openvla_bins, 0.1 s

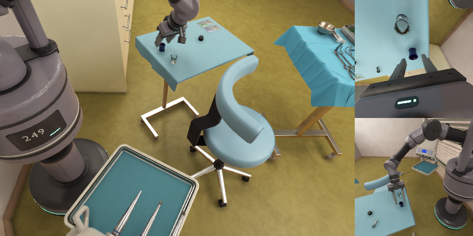R -66 -347 945, -38 13 92, -82 41 -40, 50. Camera 665, 11 -59 -80

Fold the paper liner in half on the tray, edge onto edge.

131 127 113 127 128 126 115
